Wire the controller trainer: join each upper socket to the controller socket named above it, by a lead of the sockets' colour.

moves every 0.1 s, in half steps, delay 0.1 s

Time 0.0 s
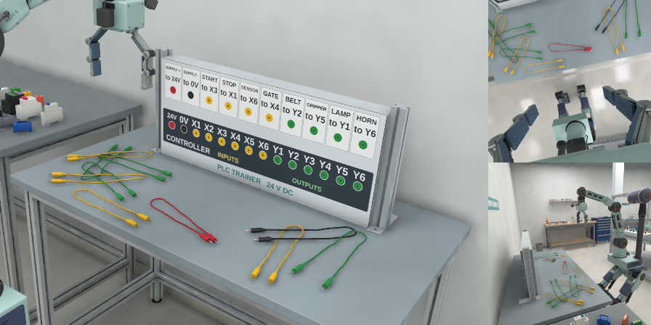C524 R439594564501600500585499447138e385560504

hold
B504499500
B513495500
B526491500
B539487501
B549484501
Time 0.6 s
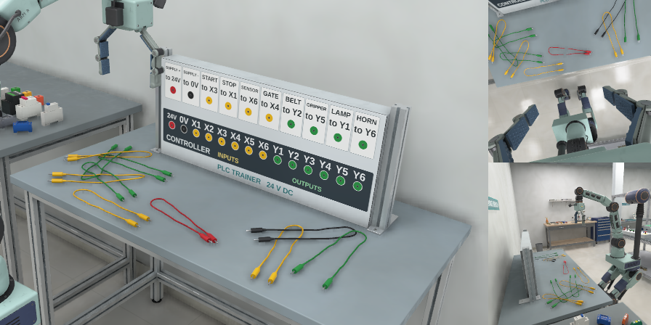C524 R445594569501600500585499447138e390560507

B555481501
B558480500
B558480500
B555481501
B547484501
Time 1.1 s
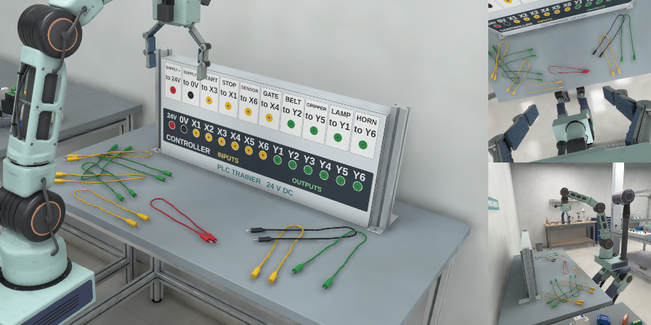C524 R469594590501600500585499447138e413560527

B537487501
B525491500
B512496500
hold
hold
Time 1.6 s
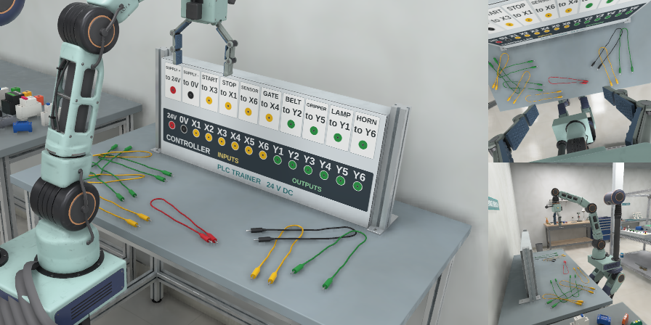C524 R481594600500600500585500448138e428560539

hold
hold
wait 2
R500496500
R500484500e500484500
R500470500e500466500
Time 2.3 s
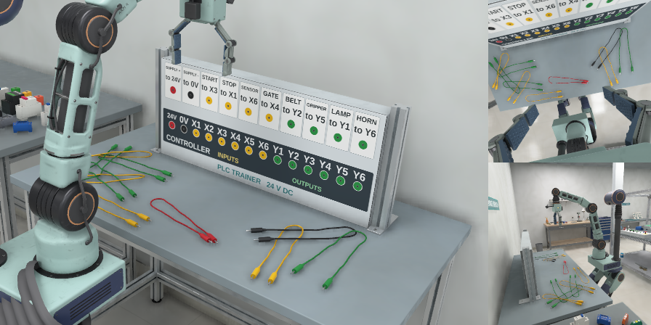C524 R481594600501600500585499448138e427560539

R500456500e500458500
R500448500e504460504
R500452500e502460504
R500458500e500458500
R500460500e500458500
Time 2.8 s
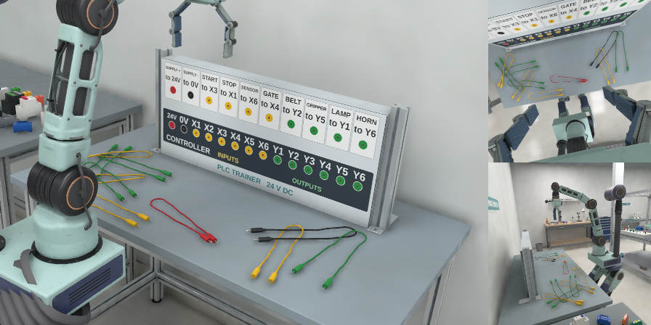C524 R481582600501600500585499448138e428550540

R500458500e500458500
R500458500e500458500
R500458500e500458500
R500460500e500458498
R500460500e500458498
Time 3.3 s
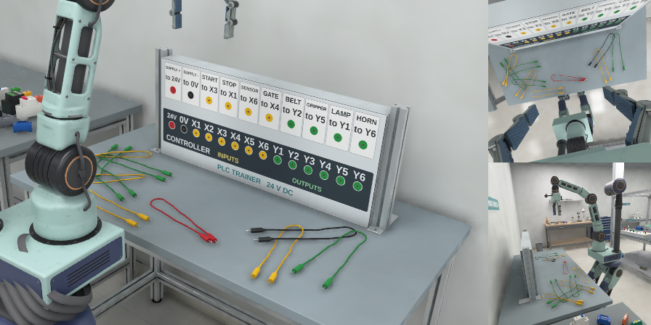C524 R481571600501600500585499448138e428539540

R500464500e498456498
R500474500e494460495
hold
R500498500
hold
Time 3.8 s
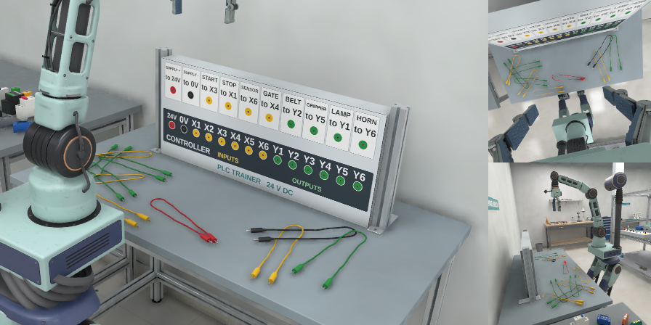C524 R481563600501600500585499448138e427529539

hold
hold
hold
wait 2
Re491500507
hold
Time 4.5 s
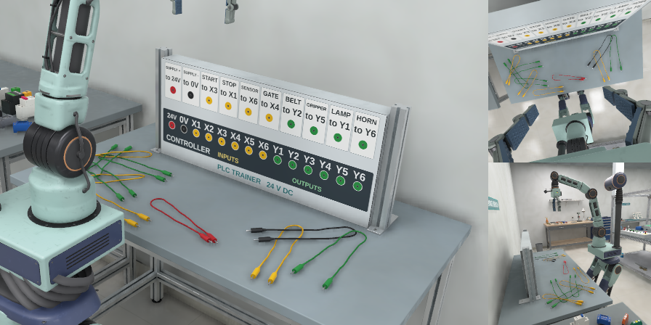C524 R481563600501600500585499448138e427530539

Re489500511
hold
R502506504
R511522513e498502514
R516534522504500496500
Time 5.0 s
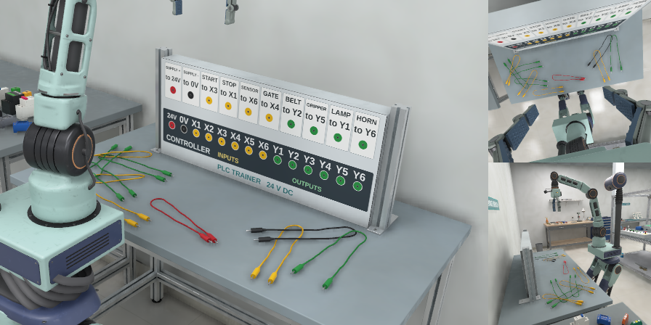C524 R481564600501600500585499448138e425530541

R513538524515502490500
R510534515526502485500
R509530511530502481500
R509530513533502480500
R507530513533502480500
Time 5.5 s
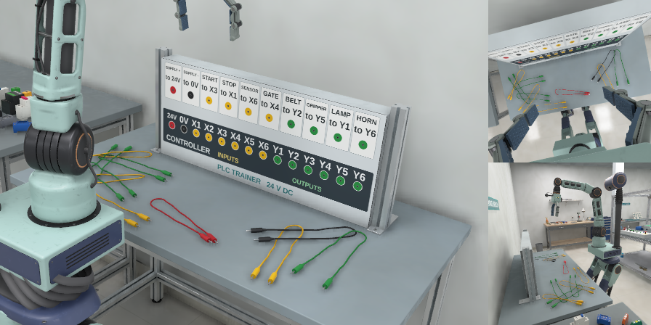C524 R485574606512598518584499446138e421528530

R507530511533502480500
R509530513533502480500
R509530513533504480500
R509530513531504479500
R509532513531502479500
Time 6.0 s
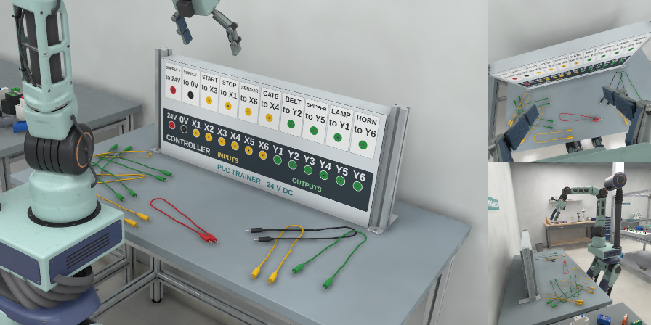C524 R487583609530584545583500444138e416528507

R509532513531502479500
R508536515528502481500
R512540519522502486500
R515542524513500491500
R516536520
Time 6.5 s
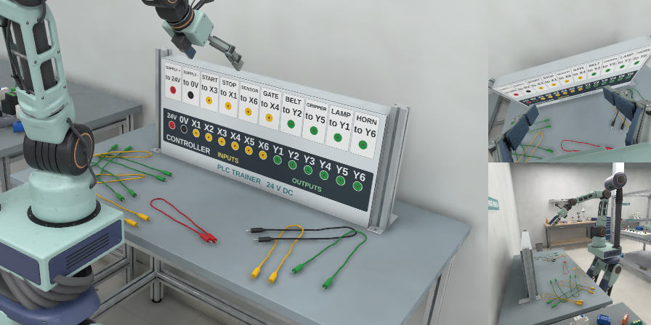C524 R489593614543566562582500443138e412531497

R511524513
R503510506
hold
R500500500
hold
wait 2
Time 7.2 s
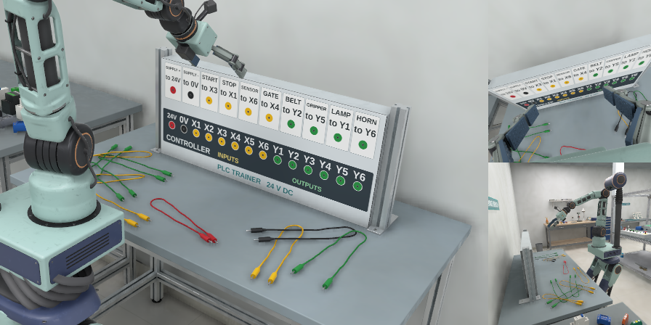C524 R491597616543565563582500443138e414530501

Re509502493
Re520504484
Re526506481
Re528506481
Re530506481
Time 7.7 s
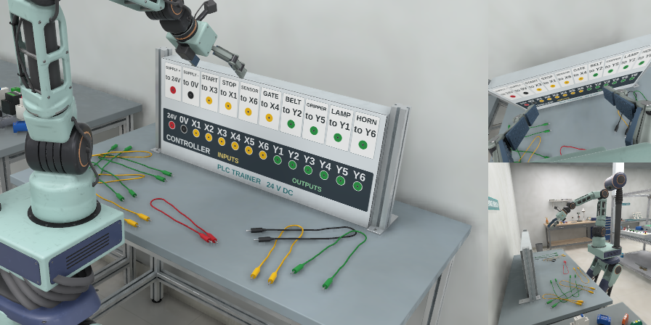C524 R491597616543564563583500444138e417530499

Re530506481
Re532508482
R498504502500502500460e532510486
R491520511500502500460e513500506
R479536522500502498460e486488533
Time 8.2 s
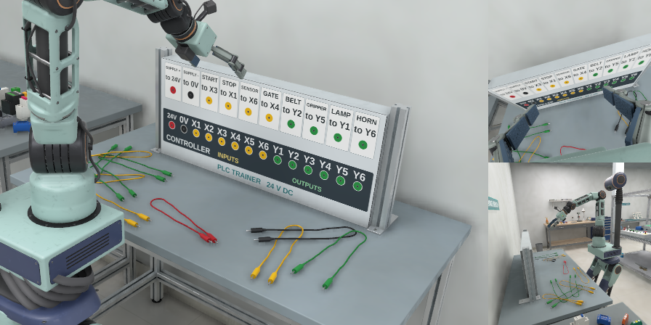C524 R491598617543564563582500443134e426532494

R466554534498512500460e458476572
R459566542496524504460e448476599
R459570544493532505460e466482605
R463564538493536505460e491490598
R466556536495538506460
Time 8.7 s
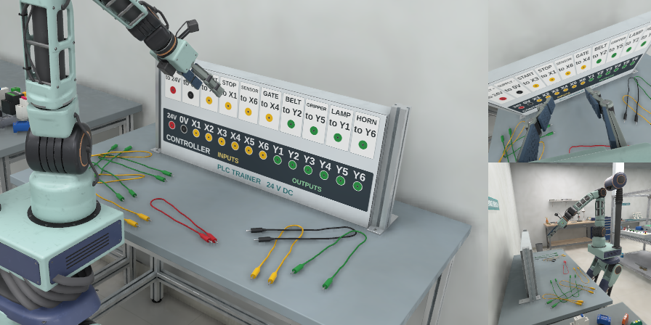C524 R481614627553568551570499429066e418528513

R466554536497538508469
R465556538497538508500
R468556537495538507500
R467556539497540508500
R467556539497538508500
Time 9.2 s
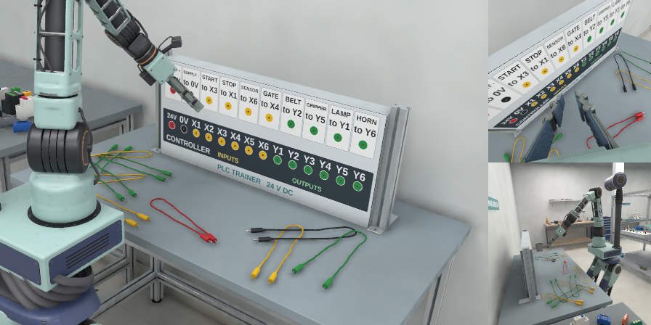C524 R472629637563573527541499409027e416529542

R468556537497536508500
R468556537499538510500
R468556537499538510500
R470556537499536508500
R470558537501538508500
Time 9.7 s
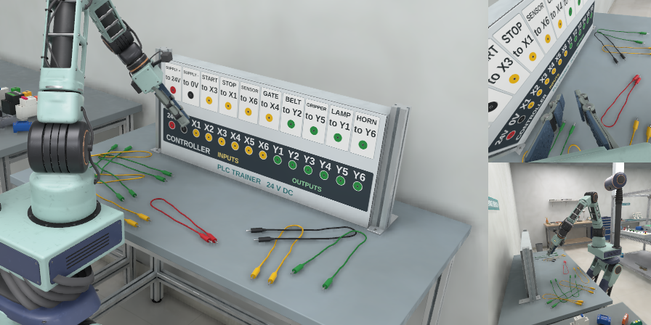C524 R464644647562578503506499400027e413540569

R470556537501538508500
R470556537501538508500
R470558537503536508500
R472558535503536508500
R474560535503538508500
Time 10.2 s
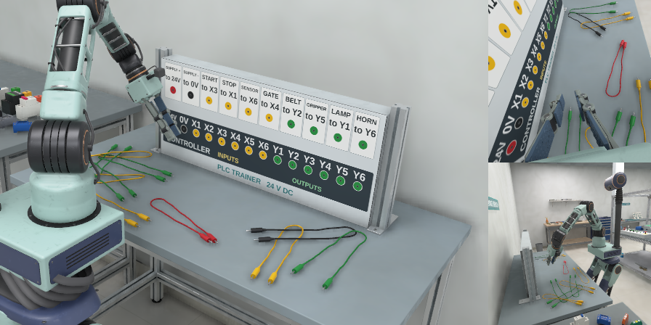C524 R455660657553583483470499405027e411557590

R476564535505536509500
R476570532505534507500
R483576524504526504500
R492576515502514502500
R500560504
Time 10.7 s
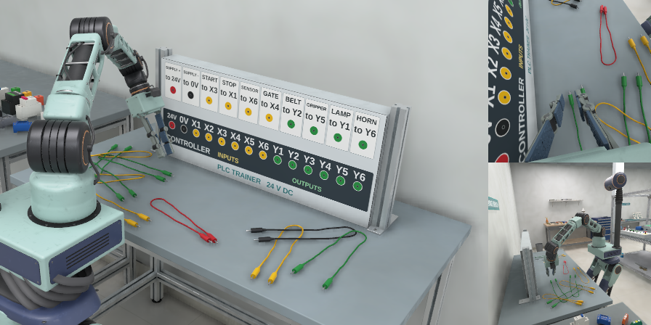C524 R449678664542586470443499418027e413579604

R504538498
R504518498
R502508500502500500500
hold
hold
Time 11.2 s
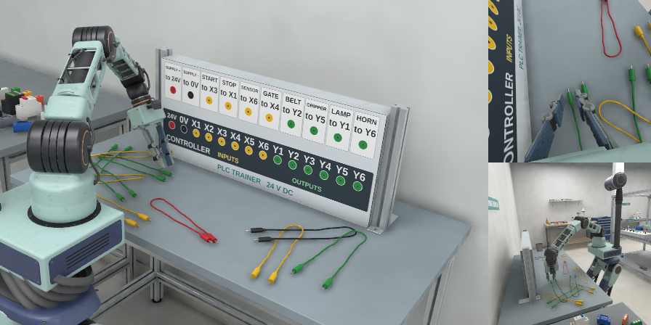C524 R450686664541586471442500418027e414585607

hold
R498500502
R495502506
R495506507
R495508507
R498508504
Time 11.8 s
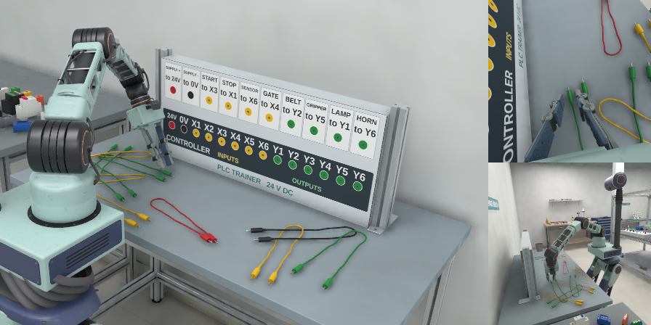C524 R449687665541586471442500418027e414586607

R498510502
R500512500
R500512500
R500512500
R500512500
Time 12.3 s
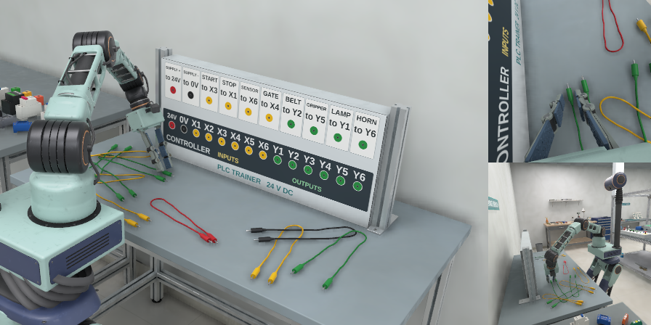C524 R449690666541586471443500418027e413588608

R500512500
R500510500
R500510500
R500500500
hold
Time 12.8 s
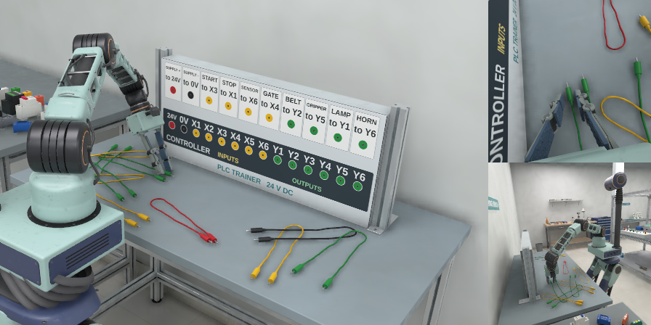C524 R449692666541586471443500418027e413590609

hold
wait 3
R502498498
R502498496
R504498496
R504502496
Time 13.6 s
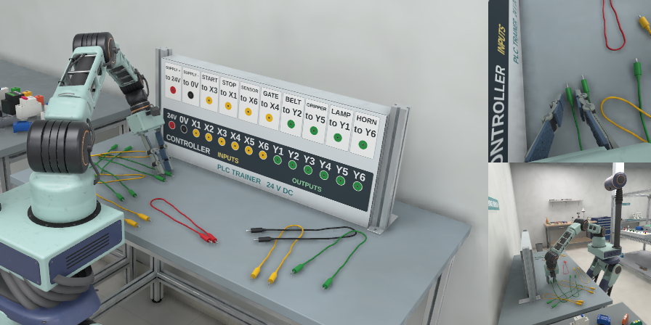C524 R449692665541586471443500418027e413589608

hold
hold
hold
R500500500500500500472
hold
hold
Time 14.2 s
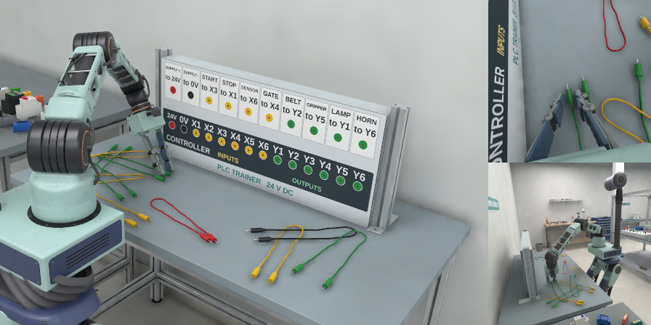C524 R450692665541586471443500418026e414589608

hold
hold
hold
hold
hold
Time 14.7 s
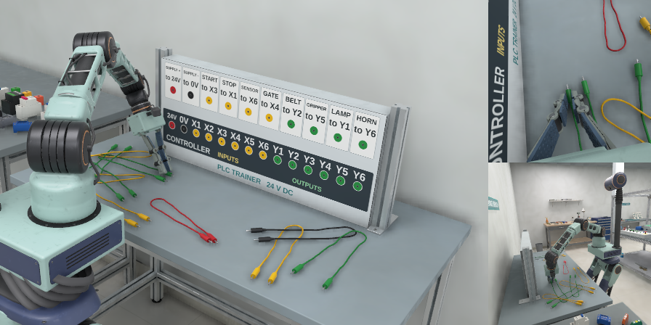C524 R450692665541586471443500418011e414589608

R500488500
R502466498
R518450486502494500500
R544444469500484500500
R561452457500474500500
